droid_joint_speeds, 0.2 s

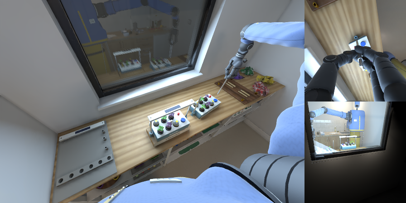R joints 112 57 -136 53 -75 26 -86, 786 -855 329, -1 1 -100, -99 15 1, 0, tips 0 -5 175, 15 7 177, -15 6 177. Torso joints 931. Base. Camera 135 -28 885, 66 -14 -74, -21 -98 -1

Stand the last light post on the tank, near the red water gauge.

[-0.18, 0.01, 0.07, -0.05, 0.12, -0.01, 0.01, 1.00, 0.000, 0.000, 0.000, 0.000, 0.000, 0.000, 0.000, 0.000, 0.000, 0.000, 0.000, 0.000, 0.00]
